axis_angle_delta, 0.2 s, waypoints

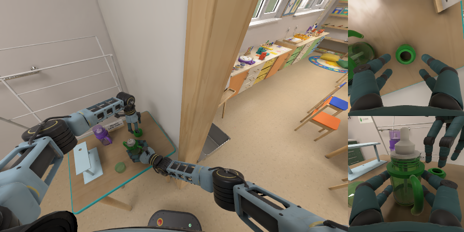R 439 262 48, 44 89 -14, 89 -45 0, 54, tips 19 -36 131, 19 35 131, -19 35 131, -19 -36 131. L 569 285 76, 0 0 -100, 98 18 0, 61, tips 19 39 131, 19 -38 131, -19 -39 131, -19 38 131. Base. Camera 133 9 680, 67 5 -74, 8 -100 0

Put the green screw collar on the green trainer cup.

right position: 0.0 0.0 0.0; rotation: 0.13 0.99 0.03 0.4; gripper: 4.0; thumb: 0.0 2.0 -0.4; index: 0.0 -3.2 -1.0; middle: 0.0 -3.2 -1.0; ring: 0.0 3.3 -1.0
left position: -0.1 0.0 -0.5; rotation: -0.38 -0.11 -0.92 0.4; gripper: 6.1; thumb: 0.0 0.0 0.0; index: 0.0 -0.1 0.0; middle: 0.0 -0.1 0.0; ring: 0.0 0.1 0.0
base: 0.0 0.0 0.0
